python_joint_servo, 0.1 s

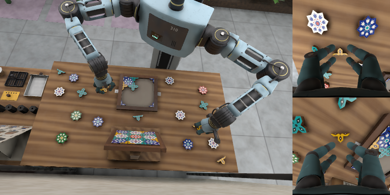R joints 83 55 -93 116 -97 84 98, 420 -190 68, 0 0 -100, -80 60 0, 26, tips 19 -21 131, 19 21 131, -19 21 131, -19 -21 131. L joints 77 88 -88 117 -95 81 -27, 385 384 69, 0 0 -100, 55 -84 0, 27, tips 19 21 131, 19 -22 131, -19 -22 131, -19 21 131. Torso joints 679. Base. Camera 733 147 897, -41 -12 -91, -44 89 8
right.servo_j([1.449, 0.956, -1.619, 2.021, -1.696, 1.467, 1.711])
right.gripper.move(0.026)
right.move_thumb(0.019, -0.021, 0.131)
right.move_index(0.019, 0.021, 0.131)
right.move_middle(-0.019, 0.021, 0.131)
right.move_ring(-0.019, -0.021, 0.131)
left.servo_j([1.350, 1.528, -1.529, 2.042, -1.658, 1.416, -0.469])
left.gripper.move(0.027)
left.move_thumb(0.019, 0.021, 0.131)
left.move_index(0.019, -0.022, 0.131)
left.move_middle(-0.019, -0.022, 0.131)
left.move_ring(-0.019, 0.021, 0.131)
torso.move(0.679)
base.move(0.000, 0.000, 0.000)

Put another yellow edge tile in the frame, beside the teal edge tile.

right.servo_j([1.412, 0.943, -1.640, 1.996, -1.735, 1.429, 1.698])
right.gripper.move(0.027)
right.move_middle(-0.019, 0.022, 0.131)
left.servo_j([1.320, 1.530, -1.549, 2.034, -1.680, 1.372, -0.465])
left.move_index(0.019, -0.022, 0.132)
left.move_middle(-0.019, -0.021, 0.131)
